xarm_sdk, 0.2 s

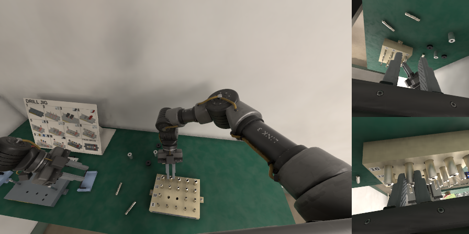R 362 -1 78, -65 3 -76, -4 -100 0, 15. L 350 330 211, 0 -57 -82, 100 0 0, 30. Base. Camera 130 -6 726, 68 -5 -73, -8 -100 0
right.set_servo_cartesian([361.8, -0.8, 78.4, -179.9, 41.0, -2.2])
right.set_gripper_position(115)
left.set_servo_cartesian([350.0, 330.2, 211.2, -179.9, 34.9, 90.3])
left.set_gripper_position(229)
base.move(0.0, 0.0, 0.0)

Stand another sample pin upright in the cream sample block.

right.set_servo_cartesian([361.9, -0.6, 73.8, -179.8, 40.9, -2.1])
right.set_gripper_position(0)
left.set_servo_cartesian([349.9, 330.1, 211.2, -179.9, 34.9, 90.3])
